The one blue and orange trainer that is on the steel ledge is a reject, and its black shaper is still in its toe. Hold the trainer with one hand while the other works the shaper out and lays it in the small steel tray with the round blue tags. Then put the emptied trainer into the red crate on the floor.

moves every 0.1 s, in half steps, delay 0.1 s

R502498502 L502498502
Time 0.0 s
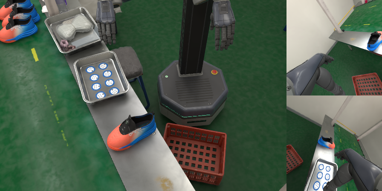C552 R458700492500600500508500400096t515488623i521606624m504606625r487607622l472604602e452706568 L563686465500600500492500600096t515512623i521394624m504394625r487393622l472396602e559689545

R502502502 L503504504
R502514502e500516500 L503514504e500516500
R501528504e500530500 L500528502e500530500
R501538504e500542500 L500540502e500540500
R502548502e502550502 L502548502e500548502
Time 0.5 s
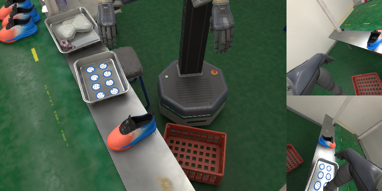C552 R458705492500600500508500400096t515488623i521606624m504606625r487607622l472604602e452710568 L563691465500600500492500600096t515512623i521394624m504394625r487393622l472396602e559692546

R502548502e502550502 L503548504e500548502
R502542502e502546500 L503544504e500544500
R503538504e500542500 L502540502e500542500
R503540504e500542500 L502540502e500542500
R502538502e500540500 L502538502e500540498
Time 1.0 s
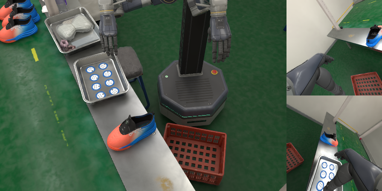C552 R458718492500600500508500400096t515488623i521606624m504606625r487607622l472604602e453723569 L563704465500600500492500600096t515512623i521394624m504394625r487393622l472396602e559705546

R502536502e500540500 L502538502e500540500
R502536502e500538498 L503536504e500538500
R500536502e500540500 L503536504e500540500
R500534502e500536498 L500534502e500536498
R502524502e497530496 L502526502e499530496
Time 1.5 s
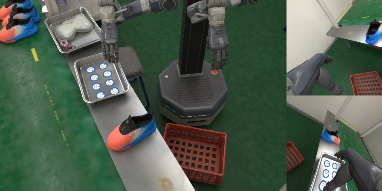C552 R458729492500600500508500400096t515488623i521606624m504606625r487607622l472604602e453734569 L563715465500600500492500600096t515512623i521394624m504394625r487393622l472396602e559716546

R502510502e496514499 L502512502
Re498504500
hold
hold
hold
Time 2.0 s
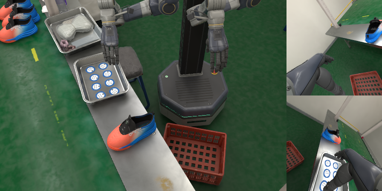C552 R458731492500600500508500400096t515488623i521606624m504606625r487607622l472604602e452737568 L563718465500600500492500600096t515512623i521394624m504394625r487393622l472396602e559720545

R507498493500498502500t500502501i500498501m500498500r500498500l500498501
R512496479499498504500t500505501i500495501m500495500r500495500l500497502
R519492460497496505500t500504501m500495500r500495500
R526490444497492507500t500505501i500498501m500499500l500498501
R533490428498490511500t500511502i500495501m500498500
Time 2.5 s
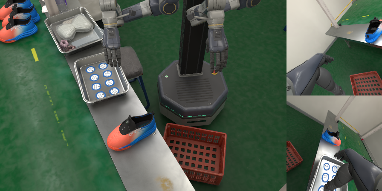C552 R461730486497600499511499401094t515492624i521601625m504602625r488602622l472602604e452736564 L563718465500600500492500600096t515512623i521394624m504394625r487393622l472396602e559720545

R537490416496490511500t500501500i500499500r500499500e500470435
R538492411496488511500e504472434 L503498504
R538494413496488511500e509474431
R540498413496490511500e514480432
R540502411496490511500e519478429
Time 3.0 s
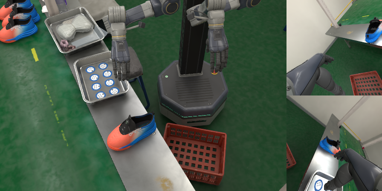C552 R470728462488599496522499402090t515494624i521600625m504600625r488601622l472600604e452728546 L563718465500600500492500600096t515512623i521394624m504394625r487393622l472396602e559720545

R540504411496490511500e523478430
R540504411494490511500e528478432
R540502411494488511500e532478433
R538504411496488511500
R537508416496490511500
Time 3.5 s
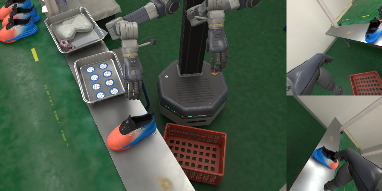C552 R481730436478597491532499405091t515494624i521600625m504600625r488601622l472600604e459722527 L563718465500600500492500600096t515512623i521394624m504394625r487393622l472396602e559720545

R534514424496490511500
R527522440496490509500
R520534455496492509500
R514546469496492509500
R512550477495492507500e507524497
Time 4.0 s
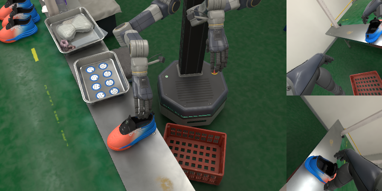C552 R488737418470595487540500408091t515494624i521600625m504600625r488601622l472600604e469720514 L563718465500600500492500600096t515512623i521394624m504394625r487393622l472396602e559720546

R510548486497494505500e504520499
R508538490499496504500
R507526493499496504500
R505516495
R502508500
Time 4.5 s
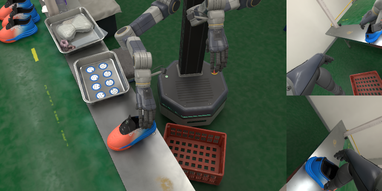C552 R490748413467593483545500411091t515494624i521600625m504600625r488601622l472600604e471726513 L563718465500600500492500600096t515512623i521394624m504394625r487393622l472396602e559720546

hold
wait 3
R503496504
R503494504
hold
hold
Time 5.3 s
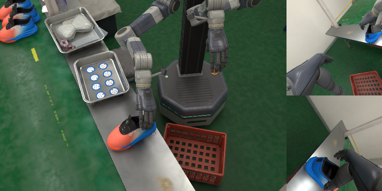C552 R490748413467593483545500411091t515494624i521600625m504600625r488601622l472600604e471726513 L563718465500600500492500600096t515512623i521394624m504394625r487393622l472396602e559720546

hold
R500508502 L498502502498502498500t500492501i500508501m500508500r500508500l500506503
R498520500 L494504503493506497500t500495501i500502501m500501500r500506500l500504502
R494532499 L489510506489512496500t500479504i500511503m500507501r500508500l500506503
R491540498t500504500i500496500m500496500r500496500l500501500 L485514507484516493500t500496500i500505500m500505500l500499500
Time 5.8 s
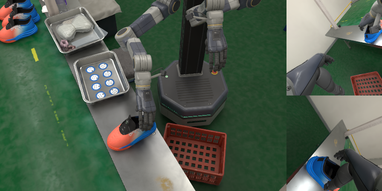C552 R489751413467593483545500411091t515494624i521600625m504600625r488601622l472600604e471727514 L562719465502600497495503600093t515506624i521398625m504397625r488399622l472400605e559721546

R493540497t500512500i500488500m500488500r500488500l500495503 L479518508480520490500i500502499m500504499l500499500
R496532499t500512500i500489500m500488500r500488500l501493503 L477522508478522490500i500498498m500503499l500501500
R496520501t500511500i500489500m500488500r500488500l501491504 L477524508478522490500t500494500i500502500m500503500l501503502
R498510500t500511500i500489500m500488500r500488500l500493503 L477522508477522488500t500501500i500501500m500501500
Rt501515500i500494500m500498500r500497500l500492502 L478522510479522488500
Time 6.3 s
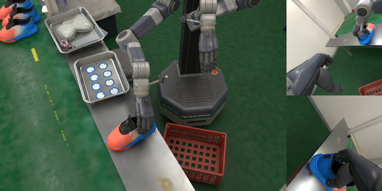C552 R487759412467593483545500411067t515505624i521587626m504587625r488586622l473593608e471732515 L556724466509597477516522596079t515498625i521405626m504405625r488403622l472403606e559735554

Rt503534495i500487499m500495499r500497500 L477524508480522490500
Rt504548489i499480498m500491498r500495499 L477524506478522490500e515550528
Rt504546489i499479498 L477524506477524488500
R502506502500500500500t505546488i499475497m501486498l500497500 L477524506477524488500
L477524508478522490500
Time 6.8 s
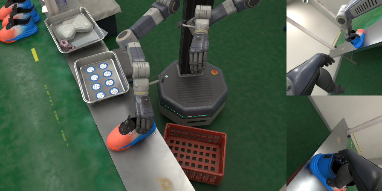C552 R487759412466593483545500411064t514508624i521587625m503587625r487586621l473586609e471733515 L549731467512588455540538584083t515502625i521404625m504404625r488403622l473403606e563749562

R501504504500498500500 L479524508480522490500
R502500508498496502500 L479524506480522490500
R503496518496492503500 L479524506478522490500
R504492530496488503500e480506524 L479524508478522490500
R501490549496478503500e471510538 L480524510477524488500
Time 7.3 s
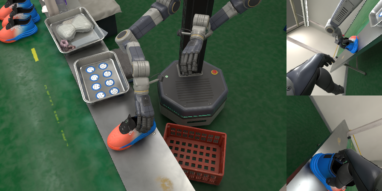C552 R487759415465592480550500413063t516509625i520587625m504587625r487586621l473583609e469734518 L542738467508574433562548562083t515502625i521404625m504404625r488403622l473403606e575766567

R501490561496470503500e469518549 L480522510477524488500
R501494569498466502500t501545488i500474497m500486498r501494500 L479524508478522490500
R503494569498464502500 L479524506478522490500
R502496565500466502500 L481524506477522488500
R502498555500472500500 L481524506480524490500
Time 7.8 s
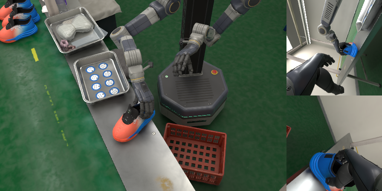C552 R487758431471590469572500431063t517509625i521587625m504587625r487585622l473583609e462739530 L536743468500559419577551538083t515502625i521404625m504404625r488403622l473403606e585775568

R501504538502480498500 L481526506480524490500
R501508524504488497500 L481526506478522490500
R501506514504494499500t500545488 L481524506478522490500
R500508508504496499500t500535493i500480498m501489498r500495500 L481524506477524488500
Rt501512499i500493500m500496499r500498500 L479524506477524488500
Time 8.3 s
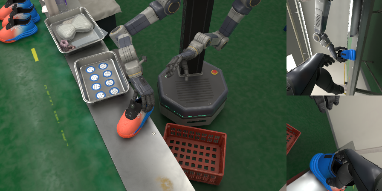C552 R488759438476591466581500442063t515509625i521587625m504587625r487586621l473583609e461742536 L529750469487542410588547509083t515502625i521404625m504404625r488403622l473403606e598782566

R499506504t502499500i500501500m500501500r501500500l500501500 L478526504478522490500
Rt502498500i500502500m500501500r500501500l500502500 L478526504478522490500
Rt502497500i500503500m500502500r500502500l500503500 L480524504479524488500
Rt502497500i500503500m500503500r500503500 L480522504479524488500
R500498502t501487499i500511500m500512500r500509500l500510497 L481524506478524490500
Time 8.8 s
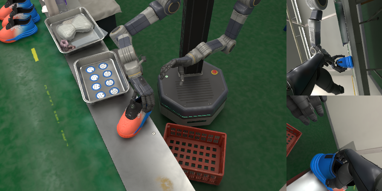C552 R488760438477592467582500442070t516505624i521591625m503590625r487589621l472586609e461743536 L523756470471526408591536481083t515502625i521404625m504404625r488403622l473403606e608785561

R500490502t499488499m501513500r500511499l500512496 L480524504478522490500
R502480502t499493500i500504500m501507500r500509500e493484497 L480522500477522488500e513496473
R505468503i500497500m500499500r500502500 L475520495477524488500
R503456506t499502501m500496500 L469520488478524490500
R506444509500502500500 L465520476478522490500
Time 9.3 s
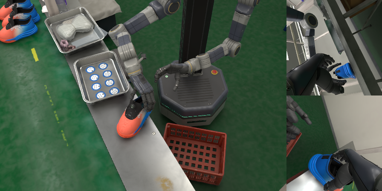C552 R488755439477592467582500442090t515494624i521598626m504601625r487599621l472598606e460740536 L515763469453511412587519455083t515502625i521404625m504404625r488403622l473403606e614784554

R510434510500506498500 L462518471480522490500
R512422508495514495500m500499500 L464514470482520491500
R510420508493522493500e491462496 L468512471482516493500
R507434507495520495500e491464498 L478508480487512494500
R507452505495514497500 L486502490493508495500
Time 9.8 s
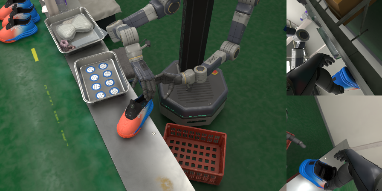C552 R489736441476591467574495433087t515496625i521598625m504598625r487599621l472598606e458731534 L505767461439501421579503439083t515502625i521404625m504404625r488403622l473403606e609778541

R507474503497508496500 L495500497
L500500500498502500500
R500498502
hold
hold
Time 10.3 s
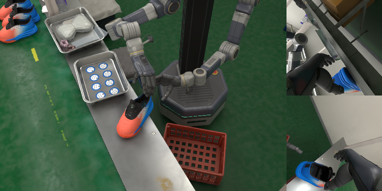C552 R490732441477591467570493429087t515496625i521598625m504598625r487599621l472598606e457728533 L503768460436500423577500436083t515502625i521404625m504404625r488403622l473403606e607776539

hold
L503496504
hold
L503496504
hold
L502498502
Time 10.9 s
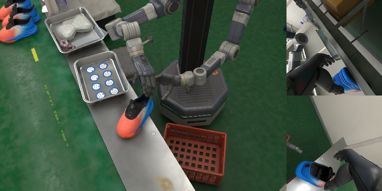C552 R490732441476591467570493429087t515496625i521598625m504598625r487599621l472598606e457728533 L504767460436500423577500436083t515502625i521404625m504404625r488403622l473403606e607776539

hold
Ri500501500m500499500
Rt500498500i499503500m500486498r500492500l500499501
Rt500495499i496505499m500459483r500471494l501484504
Rt500494499i495506499m501453464r502446469l506452495
Rt500495499m502466454r503454452l507443468
Rt500496499i498502499r502477459l504464452
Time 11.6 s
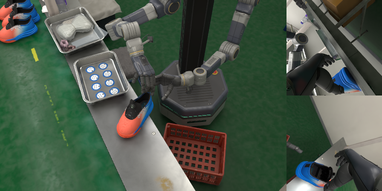C552 R490732441477591467570493429074t515491624i517604625m504557607r488563611l475574609e457728533 L504767460436500423577500436083t515502625i521404625m504404625r488403622l473403606e607776539

Rl501490465
hold
Rr500500498l501500498
R502498502498502500500t500508502i500492501r500500495l501501496 L500498498500498498500
R502498502498506500500t500512502i500488501 L493498493499494494500
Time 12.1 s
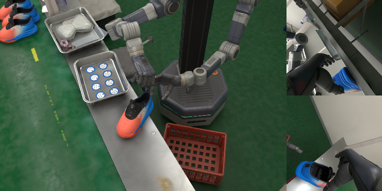C552 R490732441477591467570493429070t515487623i515603625m506544575r490540570l479538563e457728533 L504767460436500423577500436083t515502625i521404625m504404625r488403622l473403606e607776539

R500500502497512496500t500512501l500501498 L485498485500492490500
R501500504495518493500t500511500i500496499 L475498474499488486500
R501498504493524493500t500509500i500494499 L471496465497486486500
R502498502490528492500t500510499i500491499 L473496464498490488500
R504500501490532490500t500510500i500491500 L478496470500494492500t500497500i500502500m500501500r500504500l500503501
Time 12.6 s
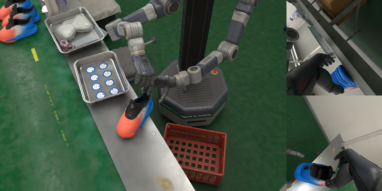C552 R490732441476591467559487421046t515505625i515588626m506544575r490540566l479539560e457730535 L498768454444505417582492444083t515502625i521404625m504404625r488403622l473403606e603771534

R502500502490532490500t500510500i500488500e499508506 L481496473t500484501i500508501m500505500
R502498502490532492500t500510500i500488500 L484498481500498498500t500494500i500507500m500508500r500506500
R502498502490532492500t500509500i500494500 L491498487t500491499i500511499m500512500r500512500l500508502
R502498502490532490500t500501499i500495499m500500499 L497498494t500498499i500497499m500512500r500512500l500516502
R502500502490532490500t501514497i502482496m500500497r500501498l500500498 L502498498t500504500m500512500r500512500l500515502
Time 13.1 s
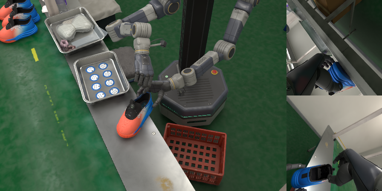C552 R490732441474590466531474409022t515520625i515572626m506543575r490540566l479539560e457733536 L493767447447507416584488446066t515493625i521412625m504413625r488412622l473408608e597765529

R504500501490532490500t500501500i500497500m501500500r500501500l501500500 Lt500493500i500507500m500501500r500503500l500503500
R502500502492534489500t501514497i501488497m500500499r500500499l500500499 Lt501473497i500518500m500503499
R502500502492534491500t500496501i499508501m500500501r500500501l500500501e507502484 Lt503455490i499525498m500506498
R502498502490532492500 Lt504455488i499525497m500511498
R503498504490532490500i499509502m500500501 Lt504456488i499529496m500515497r500501500l500501500
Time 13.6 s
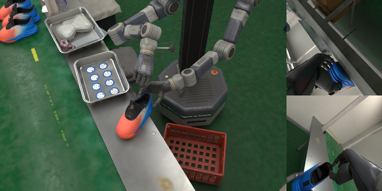C552 R490733440472590466499465406006t516531623i516561623m506543573r490540565l478539559e459735533 L493767446447507415584488447061t515490624i521412625m504416625r488420622l473418609e597764528

R502500502490532490500 Lr500503500l500503500
R502500502490532492500 Li499530496m501516497
R502500502490532492500 Lr500506499l500501500
R502500502492530491500e516496475
R502500502492528491500
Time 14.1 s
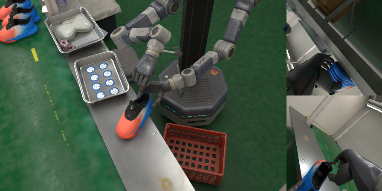C552 R490733441470589466467457416018t515524624i515570625m506543574r490540566l478539560e464737526 L493767446447507416584488446060t515489625i521413625m504416625r487421622l472421609e597764528

R502498502495522495500
R502498502497514496500
hold
R502498502498502500500
hold
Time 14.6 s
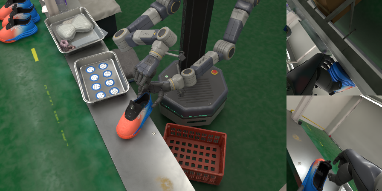C552 R490733440470590468451456425018t515523624i515570625m506543574r490540566l478539560e466736522 L493767446447507416584488446060t515489625i521413625m504417625r487422621l472420609e597764528

R503498504500500500500
hold
R500506500
R497518496
R496534491
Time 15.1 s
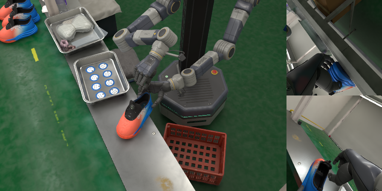C552 R490733440469589468451456425018t515523624i515570625m506543574r490540566l478539560e467737522 L493767446447507416584488446060t515489625i521413625m504417625r487422621l472420609e597764528

R493548487500500500500
R493554485e501524514
R493550485
R493544487498496500500t500496500i500504500
R494538489498494500500
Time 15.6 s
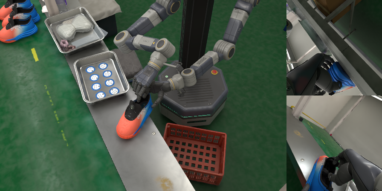C552 R488746436470590468451456425018t515523624i515570625m506543574r490540566l478539560e467743525 L493767446447507416584488446060t515489625i521413625m504417625r487422621l472420609e597764528

R494532489496494503500
R494530489494494503500
R494530489494494503500t500495500i500505500
R494524489493492503500t500494500e496514523
R494522491491492504500t500494500e495512525
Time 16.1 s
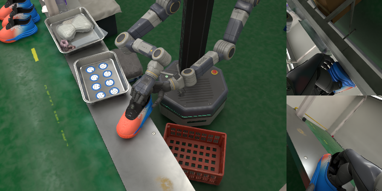C552 R486756432470588463456453424024t515519624i516575625m506543574r490540566l478539560e467749531 L493767446447507416584488446059t516489625i521413625m504417625r487422621l472420609e597764528

R495520493491492504500t500495500
R495516493491490504500t500498500i499499500
R494508491491490504500t500501500
R492504491491490504500t500509499i500493499m500500499r500500499l501500499 Lt503456487
R492502491489486504500t501515498i501488498m500500497r500500497l501500497
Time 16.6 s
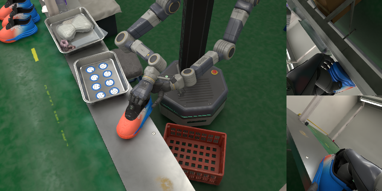C552 R484761429471584454464445424031t515514624i515577625m506543574r490540566l478539560e466753537 L493767446447507416584488447059t515489625i521413625m504417625r487422621l472420609e597764528

R493498493485484505500t502523496i503480496m500500497
R493498493480484504500t501514498i502487498m500500497r500500497l501501498
R493498495478484504500t500511498i501491498m500500497r500500497l501501498
R491498494480486504500t499507499i500497500m500500497l500501498
R493500493486492501500t499503499i499502500m500500497r500500497l500501498 L503498504
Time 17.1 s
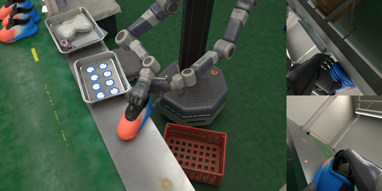C552 R483760427475574437477433430016t516524624i516566624m506543569r490540561l479540555e466758546 L493767446447507416584488446058t515488624i521413625m504417625r487422621l472420609e596763528

Rt499501500i499505501m500500497r500501497l500501498
Rt499499500i499506501l500501499
R496500499t500498501m500501499r499501500l501500501
R496496501t500509498i501493498m500501501r499501502l501499503
R496492501498500500500t502524493i503478493
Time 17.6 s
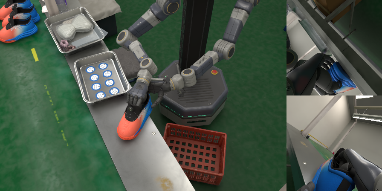C552 R482759426477570432480429433020t515522624i515571625m506544566r490541558l478542551e467760548 L493767446447507416583488446058t515488624i521413625m504417626r487422621l472420609e596763528

R496490499t502525492i503478493r500501500l501500502
R496492499t502526492i503478493 L503500504500500500500
R498494500i504476491m500500499l500500499
Rt502524492i504474490r500500499
Rt502525491i503474489
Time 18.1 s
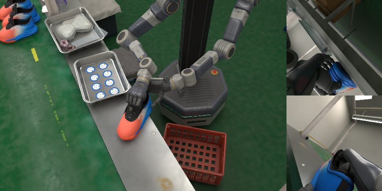C552 R482758425476569431481427434008t516530622i517564624m506544566r490542559l479541553e467760548 L493767446447507416583488446058t515488624i521413625m504417626r487422621l472420609e596763528

Rt501527489i500473488m500500499
R502500500t501528489r500500499
Rt502529488i498472487
Rt503530488i500471486m500500499l500501499
Rt504531487i501470485
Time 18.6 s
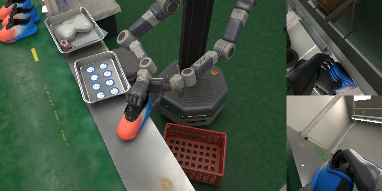C552 R482758425477568430481427435008t516530623i520563624m506544565r490542558l478541552e467761549 L493767446447507416583488446058t515488624i520414625m503417625r487423621l472420609e596763528

hold
Rt506533486i505469485m500501499r500501499 L503504504
R496500503t506533485i504468484
R499500504t506534484i505467483 L502504502
R502498508e489486496 L500504500
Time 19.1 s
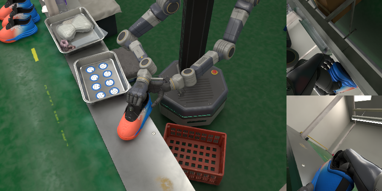C552 R482758425477568430482426435008t515531623i517563624m506545563r490543557l478542552e467760549 L493767446446507416583488446058t515488624i520414625m503417625r487423621l472420609e596763528

R504498511506504501500e489486494 L498504498
R509496513508504500500 L497502494
R513494514508506500500 L498500492
R510496512510508500500 L498500490
R512496512510506498500 L498498488
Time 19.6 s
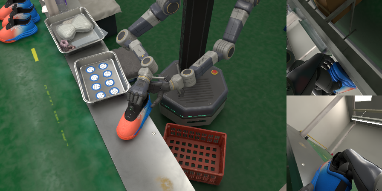C552 R482757427473568432481427434007t517533622i516564624m506545563r490543557l478542552e466759548 L492767446446507416583488445058t515489624i521414625m504417625r487423621l472420609e596763528

R514492511506506497500t505531486m500500499r500500499l500500499 Li500527496m501513497r501505500
R512496510506508497500
R512496508506508499500t504528487i506465482 L500498488
R512494510506506499500 L500498488
R512492510506508499500
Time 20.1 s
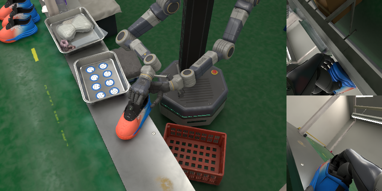C552 R483755428471571436477430433004t517535622i516564624m506545562r490543556l478542551e466758545 L492767446445507417583488445058t515489624i521414625m504417625r488423621l472420609e595762528

R510490510506508499500 L502498489
R510486510506510497500i506464481 L503498493
R510484510506512497500 L505498495
R510480510506512499500 L506498497
R510480512510512498500 L508498500
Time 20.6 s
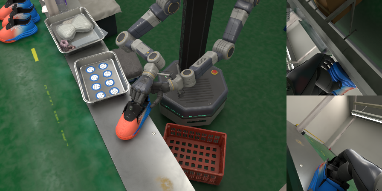C552 R485752430467573440472432432003t515536621i516562624m506545562r490543556l478542551e467757541 L492767446446507416583488445058t515488624i521414625m504417625r488423621l472420609e595763528

R512478512511512496500
R512476512513514495500 L506498501
R513474514513514495500t506525488i506470483e504468456 L506498501
R513470514513514493500t506523489
R513466516515514491500t505521490i506470483
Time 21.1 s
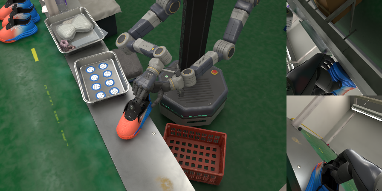C552 R487747432463578450463438431000t516540620i516559623m506545562r490543556l478542551e468752533 L493767447446507416583488445058t515489624i521414625m504417625r488423621l472420609e596764528

R513466516515514491500t503522490i507467481
R512462512511512494500t502525489i507469483 L504498499
R512456512509510494500
R511450514506508497500t502528487i507469482
R510444512504506497500i507468480e503460471
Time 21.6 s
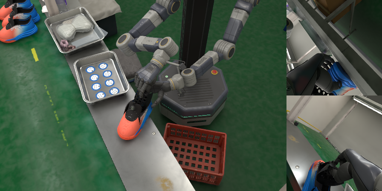C552 R490737436464585462452448430000t519540621i516556623m506545562r490543556l478542551e470744522 L493767446447507416583488446058t515489624i521414625m504417625r488423621l472420609e596764528

R510436512e501454473
R509428513500502502500e501454475
R503424514495500505500e497458484
R493424518491498506500t500526486i508467479
R471442530489496506500
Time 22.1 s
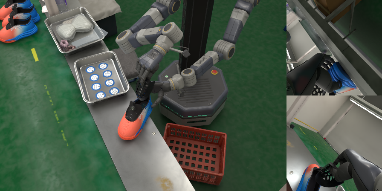C552 R491720439462585463450448431000t520541621i516556623m506545562r490543556l478542551e471732515 L493767446447507416584488446058t515489624i522414625m504417625r488423621l472420609e596764528

R447466545489494506500
R431492552487492505500
R423510555487492505500e454558602
R421526558487492505500e467570616
R423536557487492505500t499526486i508466478e487584625
